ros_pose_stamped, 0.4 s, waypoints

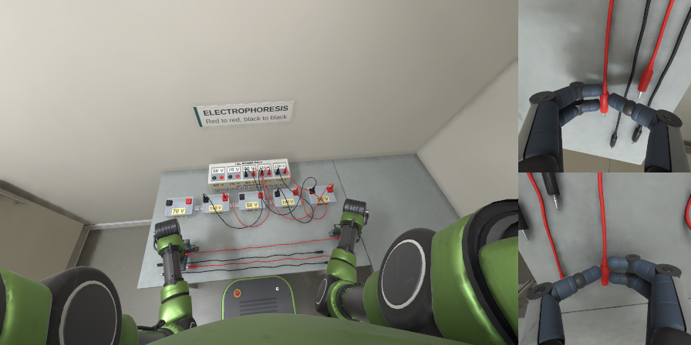R 305 -403 841, 7 0 -100, 100 1 7, 7, tips 0 -12 128, 12 12 130, -12 12 130. L 302 302 841, 13 0 -99, -99 -1 -13, 6, tips 0 12 128, 12 -11 130, -12 -12 130. Base. Camera 103 -7 1776, 55 -5 -84, -9 -100 0
right_pose: {position: {x: 0.3045, y: -0.4035, z: 0.8407}, orientation: {x: 0.703, y: 0.710, z: 0.023, w: 0.024}}
right_gripper: {position: 0.0066}
right_thumb: {thumb_x: 0.0000, thumb_y: -0.0121, thumb_z: 0.1278}
right_index: {index_x: 0.0115, index_y: 0.0116, index_z: 0.1297}
right_middle: {middle_x: -0.0115, middle_y: 0.0116, middle_z: 0.1299}
left_pose: {position: {x: 0.3016, y: 0.3018, z: 0.8407}, orientation: {x: -0.710, y: 0.701, z: -0.046, w: 0.046}}
left_gripper: {position: 0.0061}
left_thumb: {thumb_x: 0.0000, thumb_y: 0.0120, thumb_z: 0.1281}
left_index: {index_x: 0.0115, index_y: -0.0109, index_z: 0.1304}
left_middle: {middle_x: -0.0115, middle_y: -0.0116, middle_z: 0.1304}
base: {forward: 0.0000, left: 0.0000, turn_left: 0.000}

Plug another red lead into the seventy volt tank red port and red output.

right_pose: {position: {x: 0.3336, y: -0.3181, z: 0.8949}, orientation: {x: 0.746, y: 0.623, z: 0.224, w: 0.074}}
right_gripper: {position: 0.0000}
right_thumb: {thumb_x: 0.0000, thumb_y: -0.0091, thumb_z: 0.1258}
right_index: {index_x: 0.0115, index_y: 0.0100, index_z: 0.1290}
right_middle: {middle_x: -0.0115, middle_y: 0.0094, middle_z: 0.1288}
left_pose: {position: {x: 0.3596, y: 0.2567, z: 0.9133}, orientation: {x: -0.756, y: 0.601, z: -0.252, w: 0.063}}
left_gripper: {position: 0.0000}
left_thumb: {thumb_x: 0.0000, thumb_y: 0.0077, thumb_z: 0.1256}
left_index: {index_x: 0.0115, index_y: -0.0080, index_z: 0.1291}
left_middle: {middle_x: -0.0115, middle_y: -0.0086, middle_z: 0.1292}
